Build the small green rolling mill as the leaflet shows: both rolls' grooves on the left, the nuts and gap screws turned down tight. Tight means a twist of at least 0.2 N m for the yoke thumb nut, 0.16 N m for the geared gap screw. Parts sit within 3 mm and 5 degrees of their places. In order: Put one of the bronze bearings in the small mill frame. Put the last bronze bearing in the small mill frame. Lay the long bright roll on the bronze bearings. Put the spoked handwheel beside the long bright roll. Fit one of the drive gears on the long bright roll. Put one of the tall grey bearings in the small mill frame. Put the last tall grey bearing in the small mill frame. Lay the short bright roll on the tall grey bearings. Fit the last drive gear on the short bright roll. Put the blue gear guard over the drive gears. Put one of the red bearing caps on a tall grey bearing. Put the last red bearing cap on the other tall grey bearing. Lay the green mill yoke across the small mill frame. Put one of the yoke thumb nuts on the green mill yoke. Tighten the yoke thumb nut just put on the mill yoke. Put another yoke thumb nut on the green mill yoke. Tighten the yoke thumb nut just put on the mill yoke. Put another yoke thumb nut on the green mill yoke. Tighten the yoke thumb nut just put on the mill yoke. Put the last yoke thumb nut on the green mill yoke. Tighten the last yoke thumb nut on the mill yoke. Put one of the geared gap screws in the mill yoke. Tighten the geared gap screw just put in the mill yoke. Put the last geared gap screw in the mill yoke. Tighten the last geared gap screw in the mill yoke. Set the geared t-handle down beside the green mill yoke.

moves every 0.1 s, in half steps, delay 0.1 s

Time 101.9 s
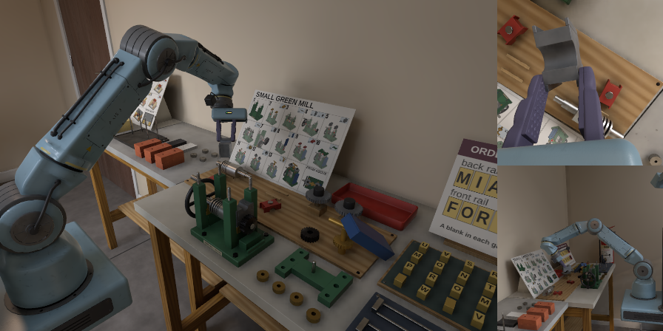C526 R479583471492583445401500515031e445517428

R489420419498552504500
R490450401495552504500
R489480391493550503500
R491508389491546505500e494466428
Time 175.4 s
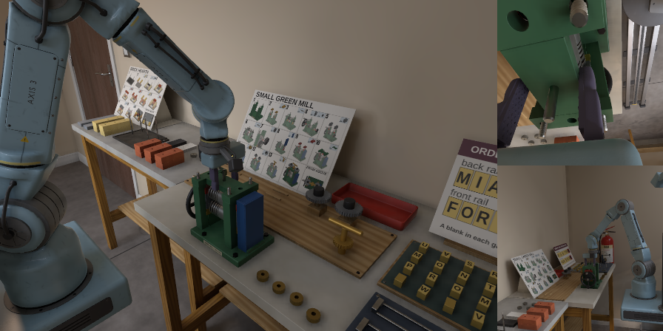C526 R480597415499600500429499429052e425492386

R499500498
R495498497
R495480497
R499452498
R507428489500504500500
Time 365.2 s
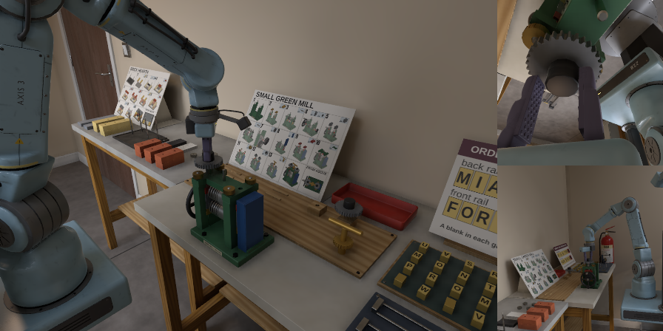C526 R475582424499600500514501401029e421490379

hold
R500500503
hold
R500500503500502500490
hold
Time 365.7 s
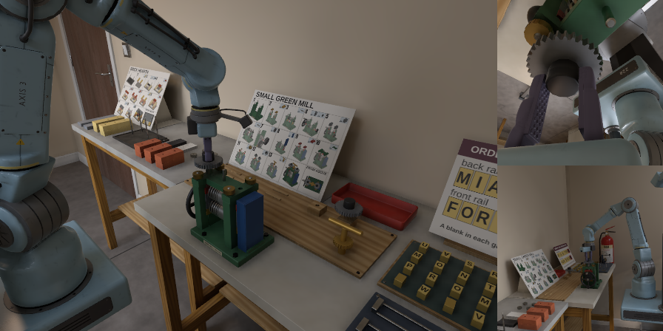C526 R475582425499600500517501401029e421490379

R495500504500534500500
R490500503500576500500
R488500504500598500500
R488500507500604500500
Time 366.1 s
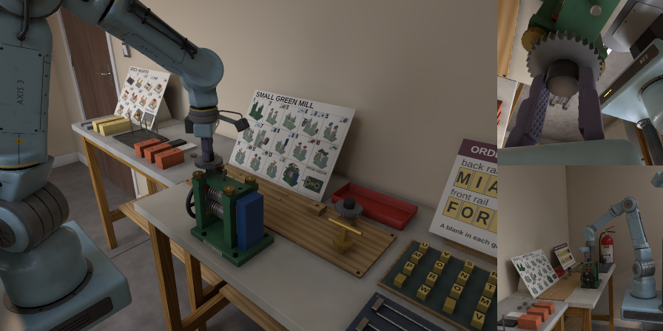C526 R474582425499600501471500404029e419490381

R489500509500602500500
R492500512498600501500
R493500513498600501500
R496500514501598502500
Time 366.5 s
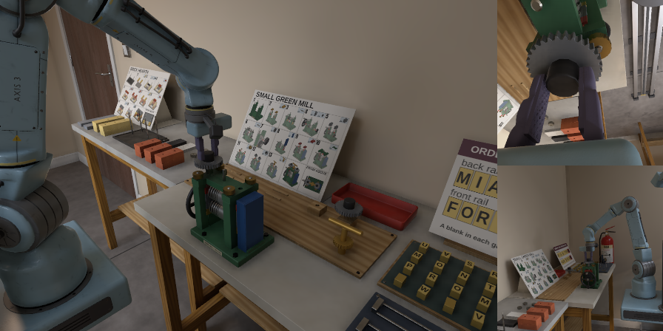C526 R472582426499600500413499450029e416489383

R496500514501598502500
R498500514500600500500
R501500514498600501500
R504500515500598503500
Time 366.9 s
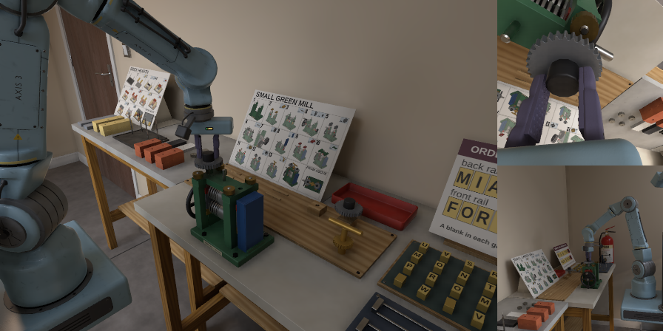C526 R471582429499600500402499522029e416489385

R506500513501598502500e511502504
R507500512501600502500e510502502
R509500511501600502500
R510500510501602502500
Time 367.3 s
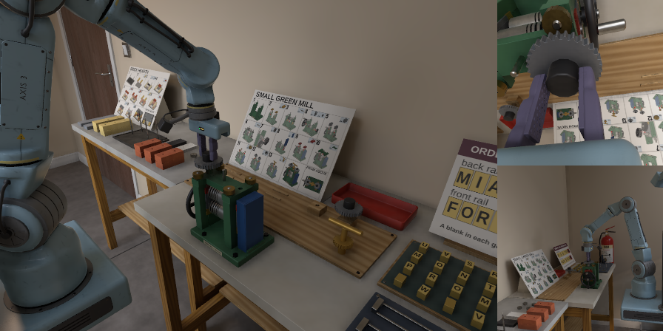C526 R473582431500600500443500582029e418490387

R511500507501602502500
R511500504501602502500
R511500501501604502500
R513500500501606502500
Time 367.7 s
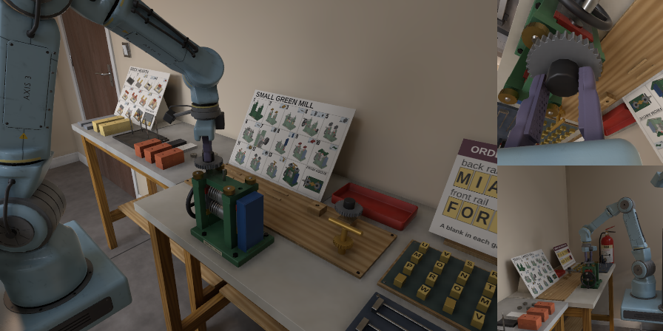C526 R476582432500600500517500599029e419490389

R510500497501606502500
R511500494501606502500
R508500494501606502500
R505500491501606502500
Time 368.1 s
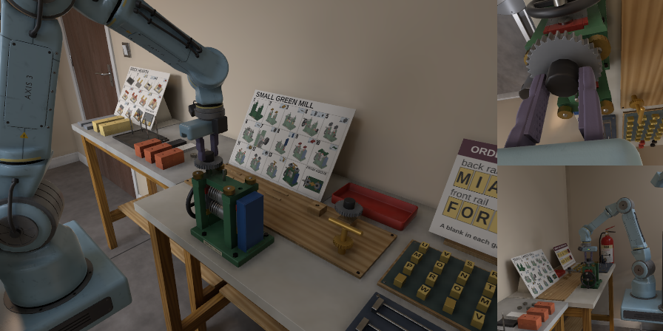C526 R478582430500600500583500556029e419490391

R502500490501604502500
R501500489500606503500
R498500491500604503500
R495500491501602502500
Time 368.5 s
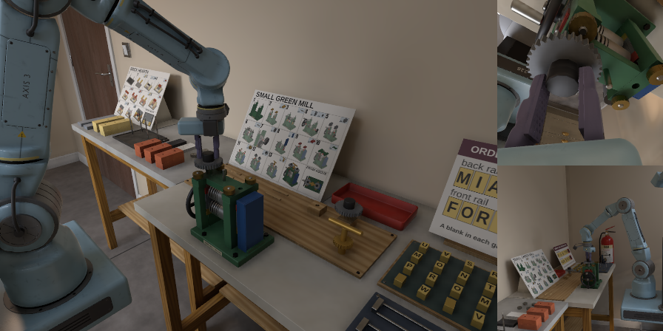C526 R478582427500600500598500480029e417490391

R494500492501602502500
R492500493501602502500
R491500495503594503510
R496500495503558503509
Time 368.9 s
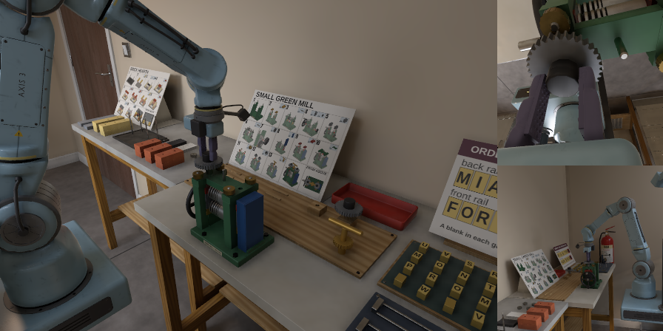C526 R477582425500600500557500418030e415490392

R502500496501514502500
R507498499500460500500e509502492
R511500507500418500500
R512500511502400499500
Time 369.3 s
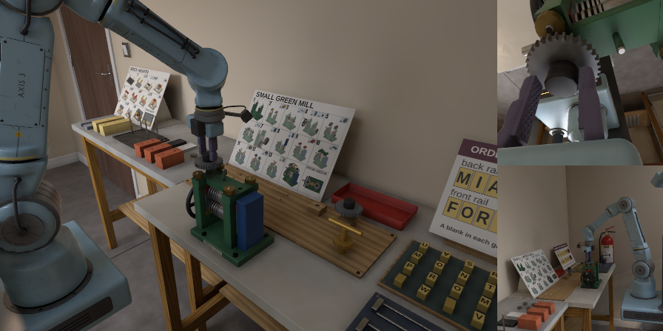C526 R478582425499600500574501433038e417490391

R507500515502396499500
R504500515500396497500
R503500516500394497500
R498500517500394500500
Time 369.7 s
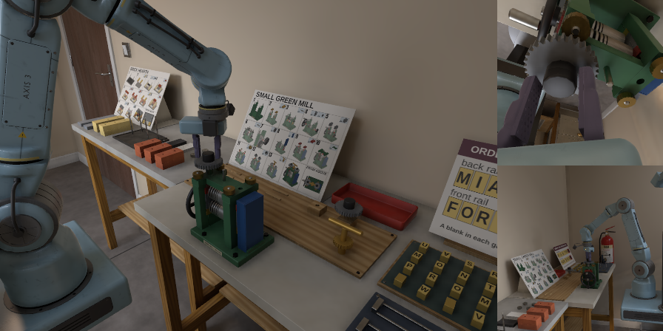C526 R479582429500600501600500507038e419491391

R495500517500396500500
R493500516499396498500
R490500513500394497500
R488500510502394499500e503498488
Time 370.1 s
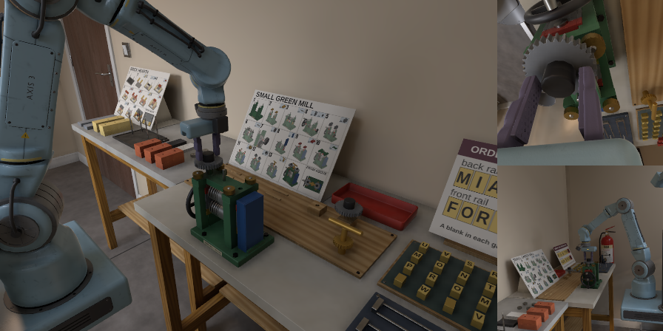C526 R478582432499600501564500576038e419491391

R485500507500394500500
R483500504500394500500
R481500502502396499500
R483500498500400497500
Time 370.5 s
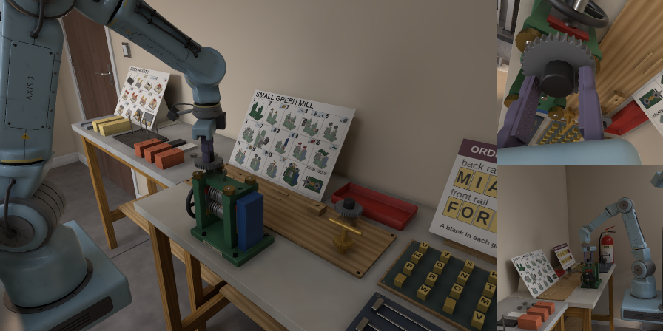C526 R474582433499600501489499599038e419490388

R485500494499400498500
R487500493500400500500
R488500489502400499500
R490500488502402499500
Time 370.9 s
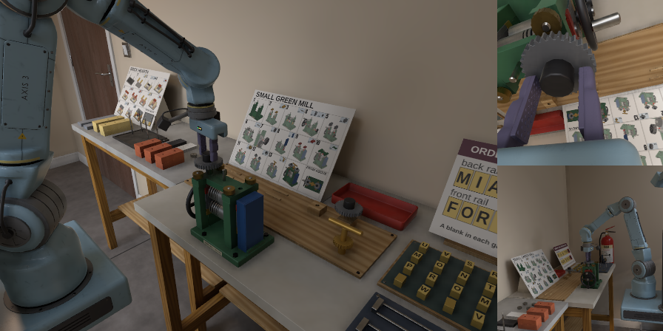C526 R471582431499600501423498564038e417489386

R493500488499404498500
R496500485499406498500
R497500484502404499500
R500500484502404499500e500500484
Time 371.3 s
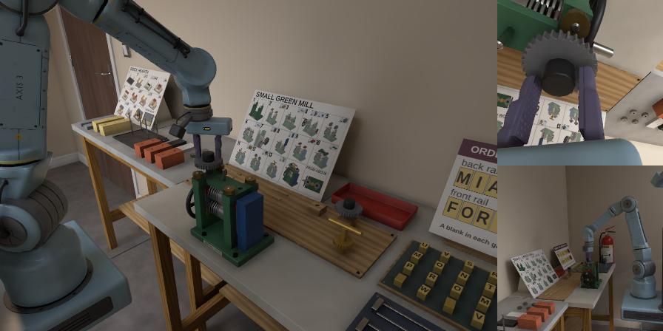C526 R470582428499600501400499496038e415489385

R504500486500404500500
R509500485500404500500
R508500488502404499500
R511500488502402499500
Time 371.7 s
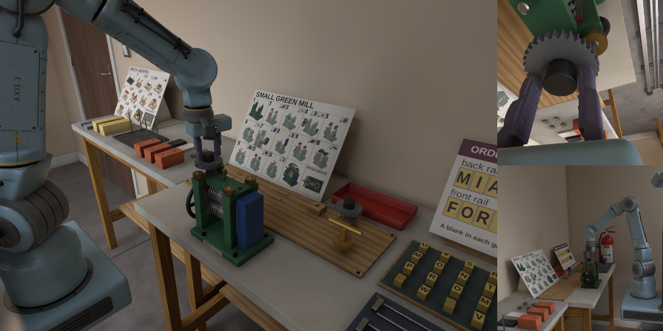C526 R471582425499600501429500430038e416489382

R512500490500402500500
R515500496500400500500
R516500500502396499500
R512500503502414499486e525508483
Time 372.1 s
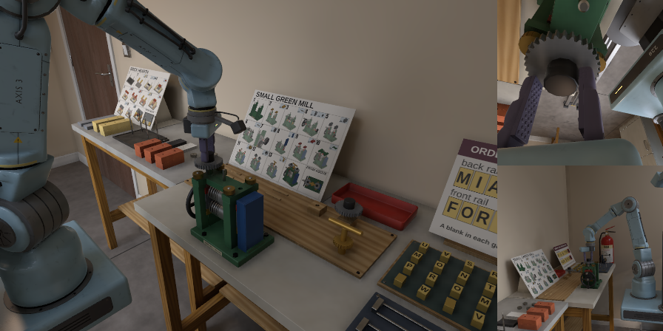C526 R475582424499600501498501400038e420490379

R507502505500456500500
hold
hold
R500500503
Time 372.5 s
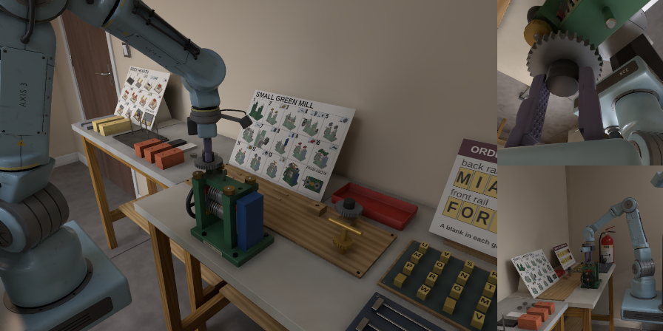C526 R475582425499600500517501402029e422491378

hold
R500500503500502500490
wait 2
R497500503500524500500
R494500502500550500500
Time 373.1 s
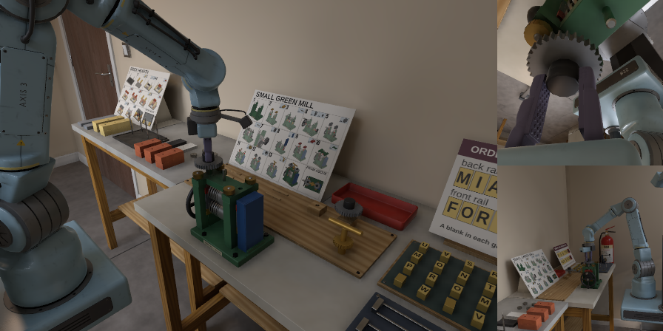C526 R475582425499600501510501401029e422491378

R491500505500576500500
R489500506500594500500
R489500509500600500500
R490500510498600501500
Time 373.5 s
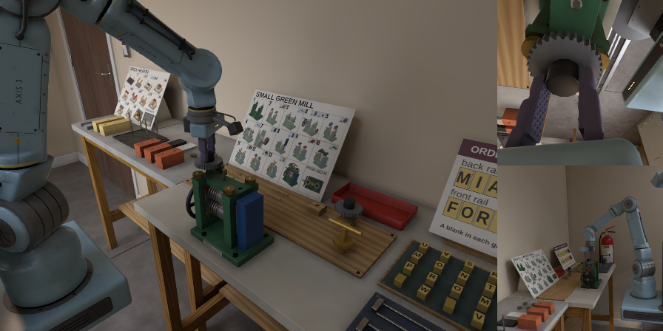C526 R473582425499600501448500414029e418490381

R492500512498598501500
R493500513500598500500
R496500514501600502500
R497500515501600502500
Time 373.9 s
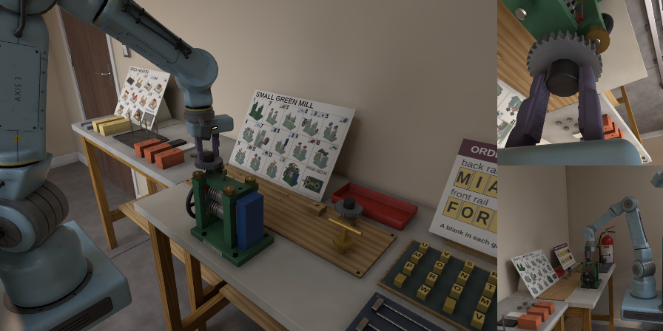C526 R471582427499600501404499471029e416489383

R500500516500600503500
R501500514500600503500
R504500515501598502500
R506500513501598502500
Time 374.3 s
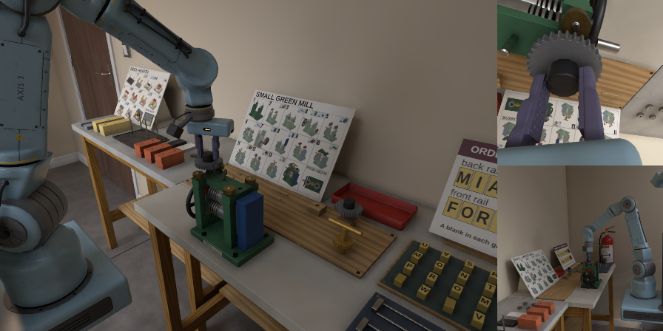C526 R472582430499600501411499545029e416489386

R507500512501598502500
R509498511500600503500
R510498510500604503500
R512498506501604502500
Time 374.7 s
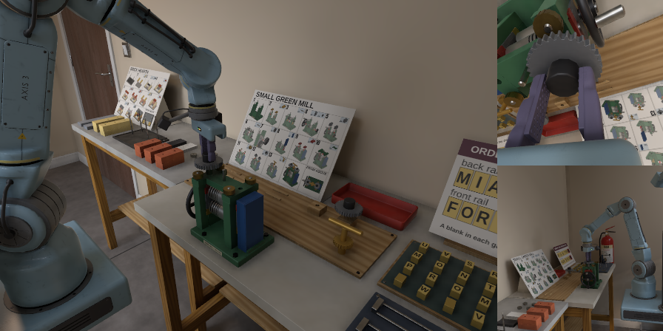C526 R474583432499600500465500594029e418490388

R511500504501604502500
R497500500500470500500
hold
hold
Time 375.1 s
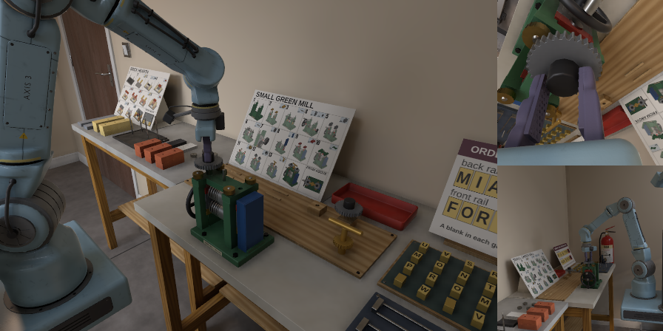C526 R474582432499600500476499597029e418490389

hold
hold
R503500500499518498500
R504500502499538498500
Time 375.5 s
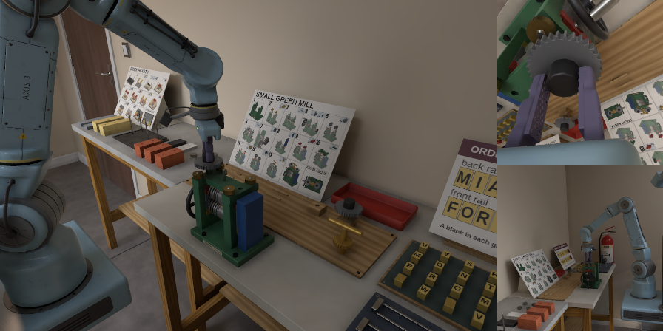C526 R474582432499600500475500597029e418490389

R506500501500546500500
R506500501500546500500
R506500501500548500500
R504500499500546500500
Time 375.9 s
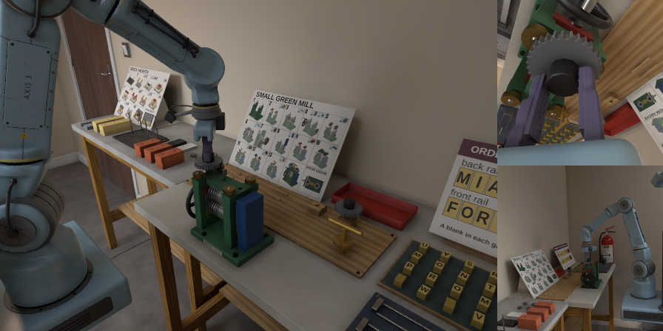C526 R475583432499600500509500600029e418490390

R502500499500530500500
R502500499
hold
hold
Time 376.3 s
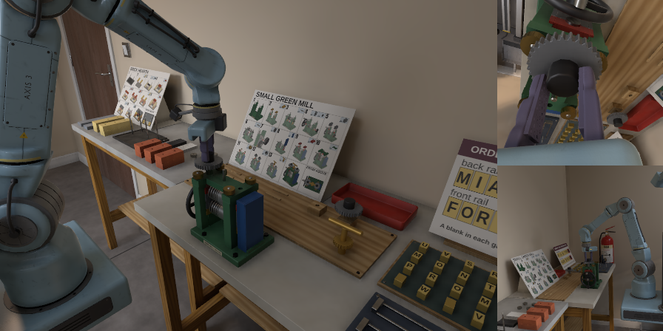C526 R476582432499600500522500598029e418490390

R503500497498524501500
R506500498498544501500
R503500497500532500500
hold
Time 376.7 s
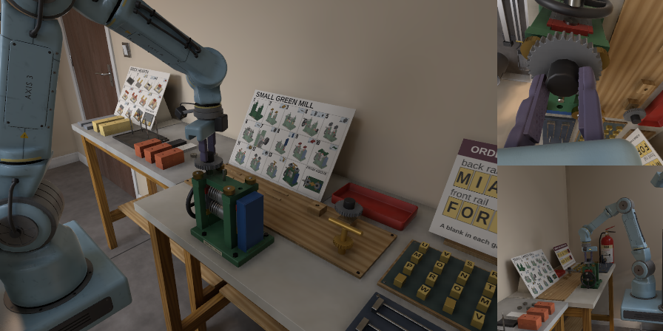C526 R476582432499600500541501591029e419490390

hold
R500500500500502500510
R500500500500502500508
hold
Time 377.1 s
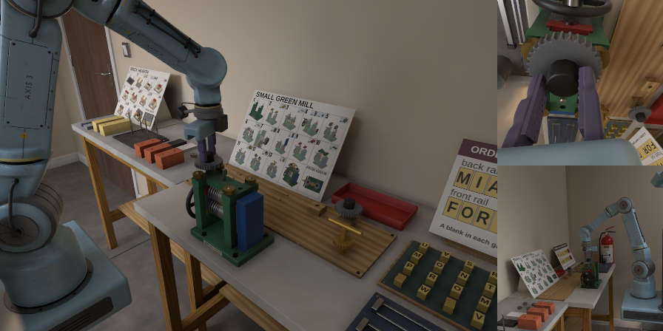C526 R476582432499600500542500591037e418490390

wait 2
R501500502
R503494503
R503468503
R508450501500496500500
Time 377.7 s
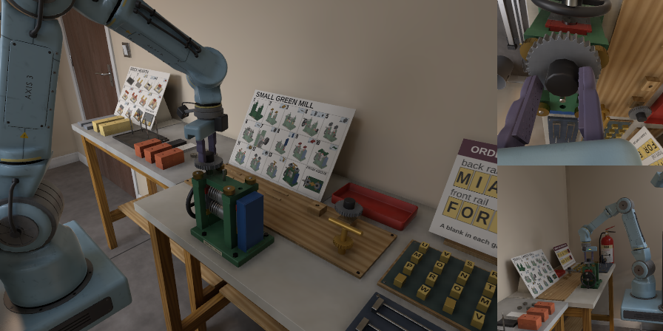C526 R477581432499600500542501591037e418490390

R544476498500480500500
R587518494500464500500
R609540492500456500500
R606540492502456499506e597540502
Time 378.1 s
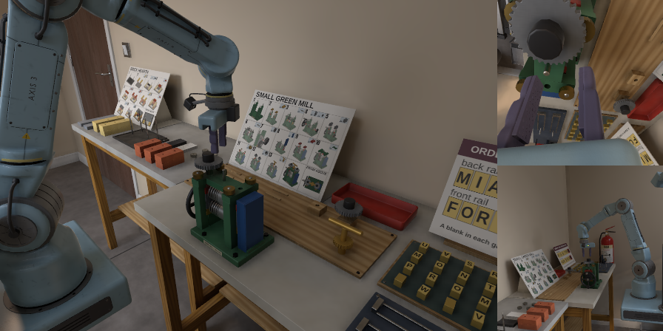C526 R490579431499600500524501597037e430494392

R605538493500456497500e596546498
R609540492500454497500
R607540493502454499500
R606540492502454499500
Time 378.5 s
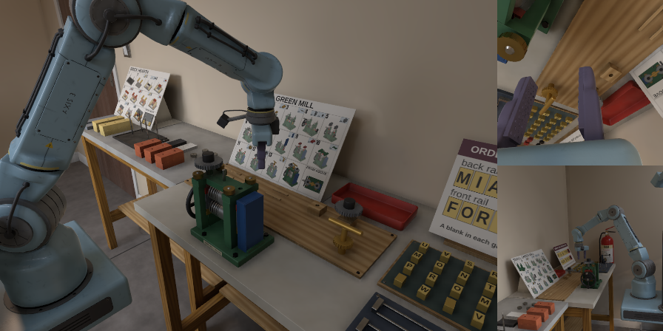C526 R513588429499600500490500599043e450505391

R609540492500454497500
R607538493500454497500
R605538493500456497500
R603538491500456497500
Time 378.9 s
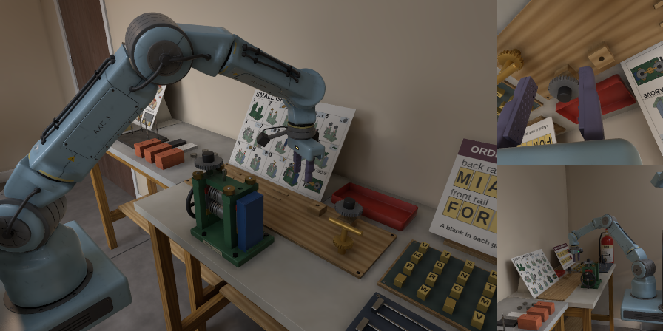C526 R536596428500600500456500590043e469522392

R595536493499460498500
R584532496499464498500
R569526496502472499500
R537514498502484499500
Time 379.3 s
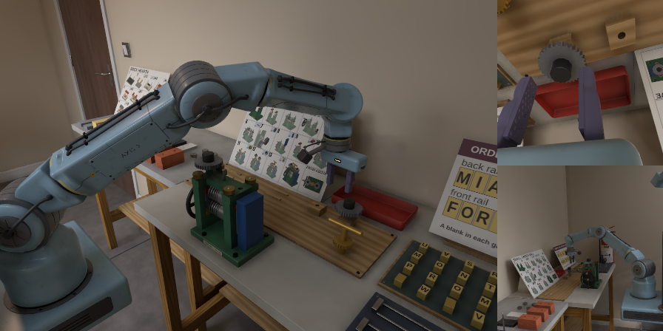C526 R556603426500600500432500574043e481543396

hold
hold
R500500500
R504506502
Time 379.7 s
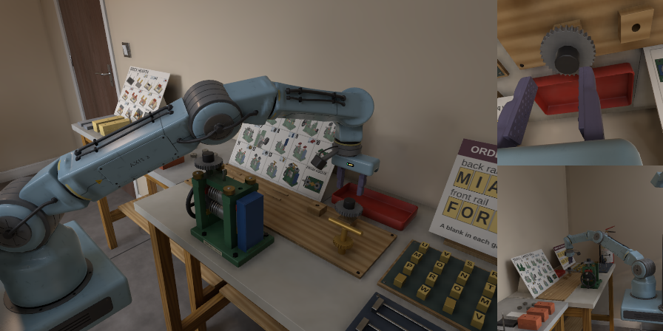C526 R559604426501600500429500571043e482544397

R509524508
R513542513
R513544513
R511536507
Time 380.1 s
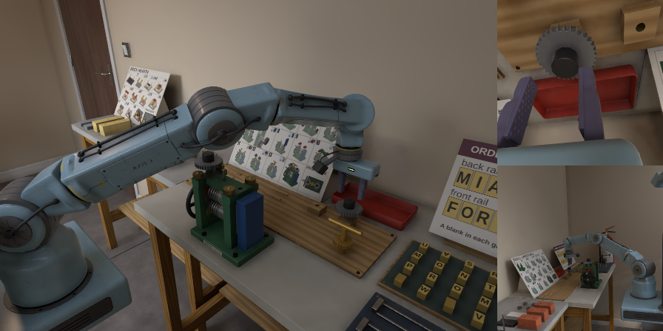C526 R561611428501600500429500571043e485551399

R506532501
R503526497
R503512497
hold
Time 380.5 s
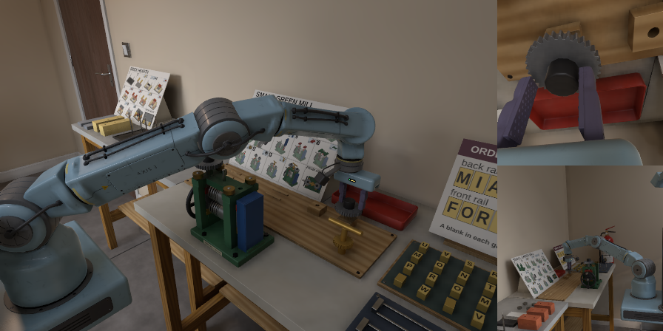C526 R562617428501600500429500571043e486554399

R500502500
R500502500500500500460
R502500499500500500460
R502500499500500500460
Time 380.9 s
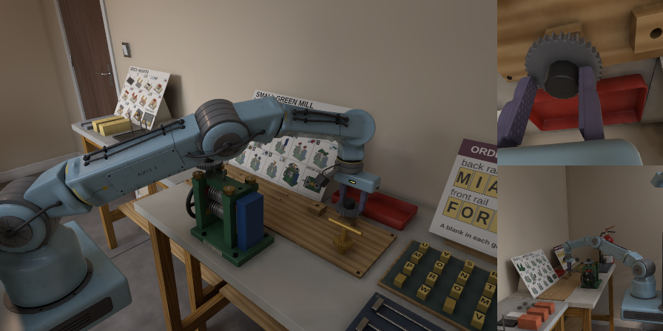C526 R562617428501600500429500571041e486554399

R500500500500500500463
hold
hold
hold
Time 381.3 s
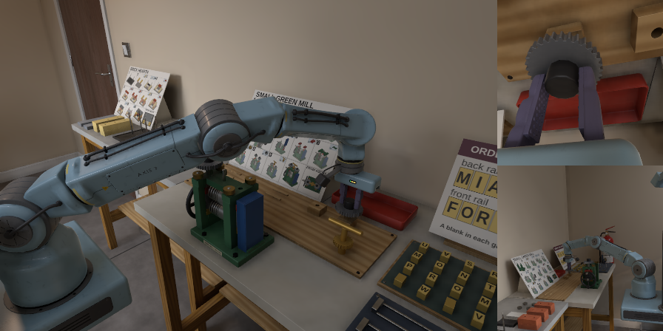C526 R562617428501600500429501571029e486554399

hold
R500476500
R499452498
R499438498
R496434498499496498500
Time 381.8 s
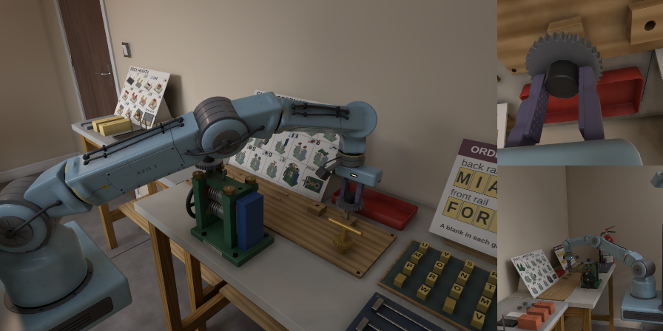C526 R562609428501600500429500571029e485552400

R477420493500476500500
R453402486500456500500
R444390481499448498500e453400461
R443396484499446498500e454412462
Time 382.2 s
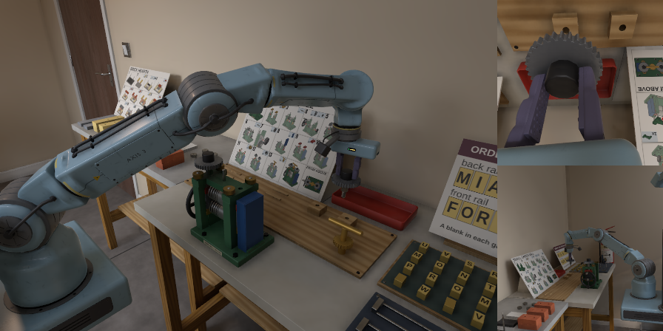C526 R554589425501600500413501549029e477535395

R441400484498442501500e448418467
R433402480498442501500e442420469
R422422476500442500500
R408444471500440500500
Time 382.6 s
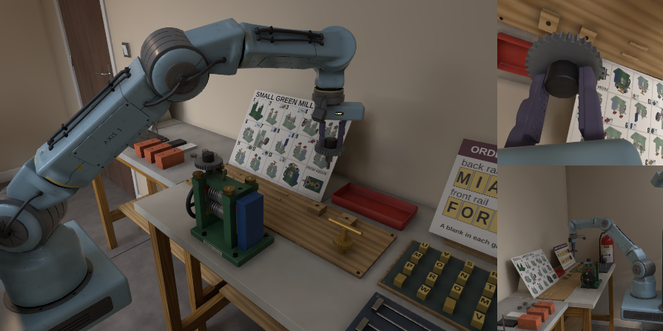C526 R539569421500600500400500507029e464517386

R397466470500442500500
R394486470500446500500
R393496468498446501500
R388498466498446501500
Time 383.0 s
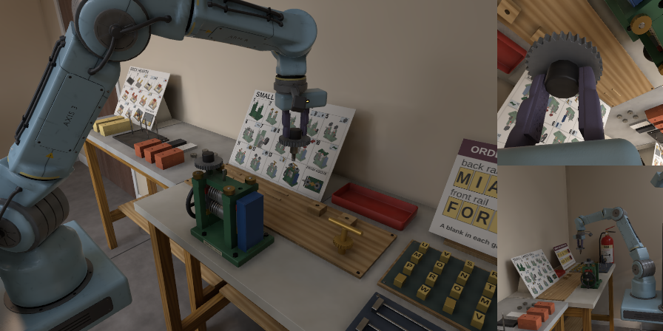C526 R516565414500600500407500464029e444500377

R393504468500444500500
R401512469500444500500
R426540475501460502500
R454566481501482502500
